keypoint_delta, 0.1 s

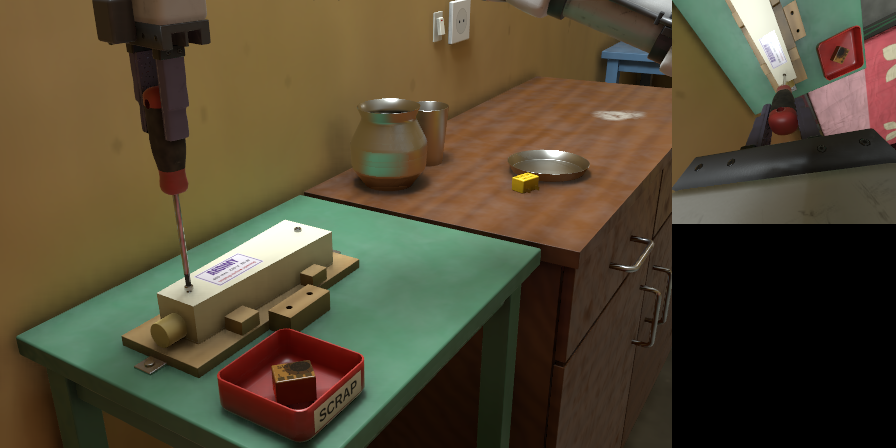R -163 166 650, 0 100 0, 68 0 -73, 31. Base. Camera 1179, -1 39 92, 100 3 0

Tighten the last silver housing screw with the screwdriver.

R499505502527500503474500497 B500500500
